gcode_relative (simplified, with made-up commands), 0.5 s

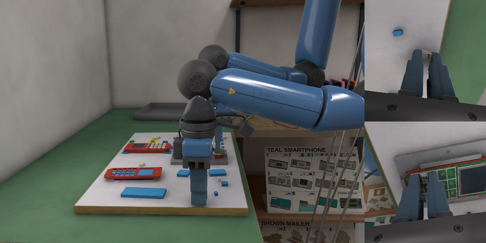R 399 -22 57, 0 0 -100, 100 2 0, 12. L 422 225 33, 0 0 -100, 4 100 0, 12. Base. Camera 385 833 322, 11 -97 -22, -99 -10 -3

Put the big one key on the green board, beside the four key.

T1 G91 G1 X3.9 Y-2.4 Z6.4 A0.0 B0.0 C1.0 S20.2
T2 G91 G1 X0.7 Y-4.9 Z12.5 A0.0 B0.0 C0.0 S8.8
